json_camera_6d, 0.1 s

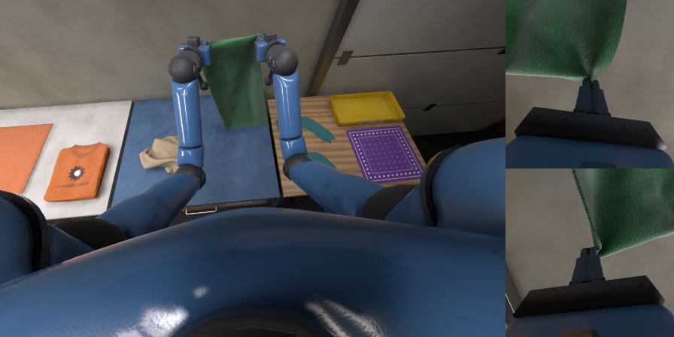R 32 -468 621, -26 -74 62, -96 25 -11, 4. L -177 -448 614, 7 -78 63, -100 -7 3, 5. Base. Head -6 67. Camera 1739, 0 -39 -92
{"right": {"position": [0.032, -0.468, 0.621], "rotation": [0.074, 0.620, 0.781, -0.962, 0.250, -0.106], "gripper": 0.004}, "left": {"position": [-0.177, -0.448, 0.614], "rotation": [-0.025, 0.626, 0.779, -0.997, -0.074, 0.027], "gripper": 0.005}, "base": [0.000, 0.000, 0.000], "head": [-0.106, 1.174]}

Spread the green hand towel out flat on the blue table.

{"right": {"position": [0.033, -0.468, 0.621], "rotation": [0.072, 0.619, 0.782, -0.964, 0.246, -0.106], "gripper": 0.000}, "left": {"position": [-0.178, -0.448, 0.613], "rotation": [-0.026, 0.627, 0.779, -0.997, -0.072, 0.024], "gripper": 0.003}, "base": [0.000, 0.000, 0.000], "head": [-0.106, 1.174]}
